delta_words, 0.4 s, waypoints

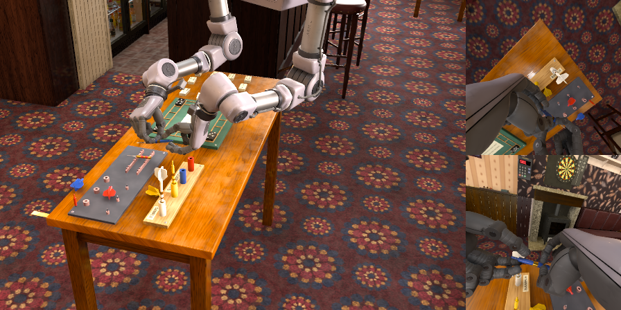R -204 751 1277, 23 88 -42, -66 -18 -73, 0, tips 15 37 109, 21 53 110, 5 45 63, -12 43 56, -28 40 51. L -159 730 1261, -87 38 31, -35 -92 15, 18, tips 16 -30 124, 22 -63 125, 5 -63 126, -11 -40 65, -27 -38 59. Base. Camera 940, 1 52 85, 100 -2 0

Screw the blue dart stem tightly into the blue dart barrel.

R near 1 tipaway 0 open 1t504513493i499487490m500500500r500500501l500500501 L left 1 down 3 near 1 tipaway 42 ccw 13 tipright 17 close 1t500500500i500499500m500500500r500500500l500500500 B500500500
